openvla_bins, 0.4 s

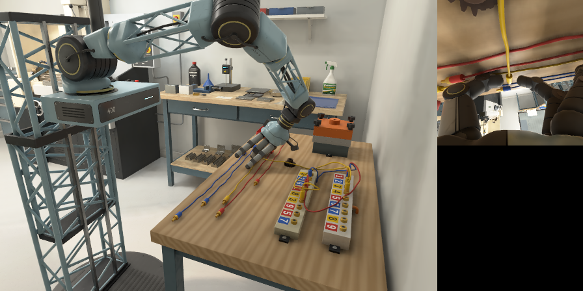R 160 48 1201, -49 72 49, -60 13 -79, 25, tips 0 -25 157, 30 125 156, 0 23 160, -30 125 157. Base. Camera 1350, 0 -94 -35

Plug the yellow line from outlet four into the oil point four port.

126 124 128 128 128 128 47 128 128 128 128 128 128 128 128 128 128 128 128 128 128 128
